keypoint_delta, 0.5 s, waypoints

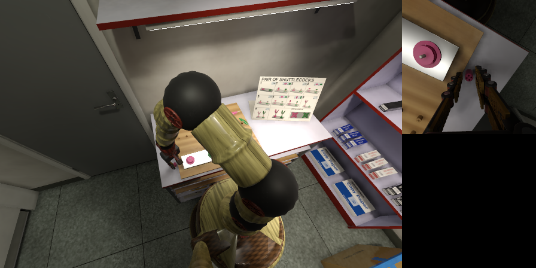R -154 864 325, 1 100 0, -68 0 -73, 29. Camera 901, 0 85 52, 100 0 0

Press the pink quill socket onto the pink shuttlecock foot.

R501504499485501485514501516
